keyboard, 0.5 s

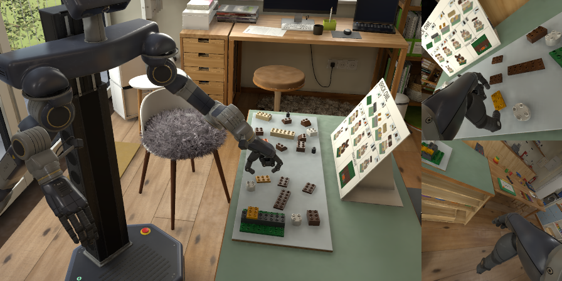R -333 707 762, 0 100 0, 76 0 -64, 96, tips 15 -12 123, 21 106 124, 4 106 125, -13 107 122, -28 104 102. L 174 801 1121, 0 100 0, -100 0 -7, 37, tips 15 -12 112, 15 -83 113, 6 -44 74, -10 -40 66, -22 -39 59. Base. Camera 1601, 0 51 86, 100 0 0

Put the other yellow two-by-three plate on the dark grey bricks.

L> d2 f22 x1
